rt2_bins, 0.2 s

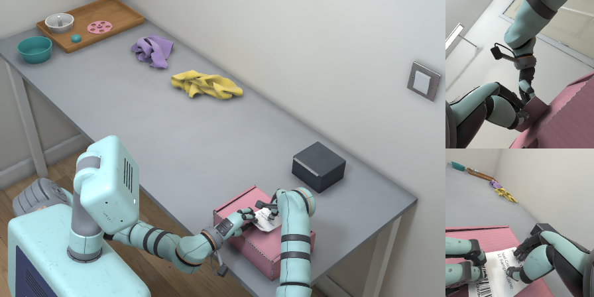R 621 -3 858, -16 31 -94, 82 57 5, 22, tips 13 22 104, 18 56 106, 3 56 105. L 551 -1 869, 84 -1 -54, -54 1 -84, 0, tips 12 -34 103, 18 -45 105, 4 -45 105. Base. Camera -198 -750 2070, 49 57 -67, 76 -66 0

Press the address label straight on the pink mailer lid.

0 128 128 125 128 128 128 186 128 128 128 128 128 128 128 128 128 129 128 129 128 143 128 248 128 129 128 128 126 128 128 126 129 128 128 128
